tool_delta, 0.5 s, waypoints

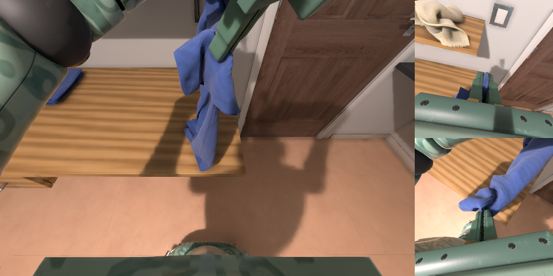R 19 80 193, -38 85 37, 69 -1 72, 3. L 36 84 554, 0 45 89, 100 0 0, 7. Base. Head 0 54. Camera 1262, 0 81 58, 100 0 0

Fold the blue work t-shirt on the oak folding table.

R524500461500500500497 L541500480500500500498 B500500500 E500499
